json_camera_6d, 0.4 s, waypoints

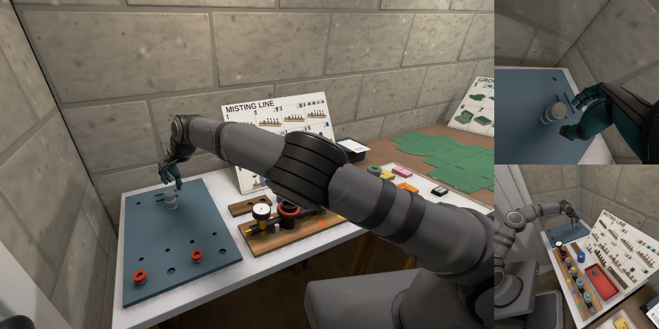R -216 55 658, 3 87 50, -77 -30 57, 42, tips 13 12 104, 20 66 105, 6 67 105. Camera 1283, -3 -87 -50
{"arm": {"position": [-0.216, 0.055, 0.658], "rotation": [-0.640, 0.398, -0.657, -0.767, -0.299, 0.567], "gripper": 0.042, "thumb": [0.013, 0.012, 0.104], "index": [0.020, 0.066, 0.105], "middle": [0.006, 0.067, 0.105]}}

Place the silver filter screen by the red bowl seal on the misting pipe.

{"arm": {"position": [-0.231, 0.061, 0.648], "rotation": [-0.641, 0.397, -0.657, -0.767, -0.303, 0.565], "gripper": 0.042, "thumb": [0.013, 0.011, 0.104], "index": [0.020, 0.066, 0.105], "middle": [0.006, 0.066, 0.105]}}
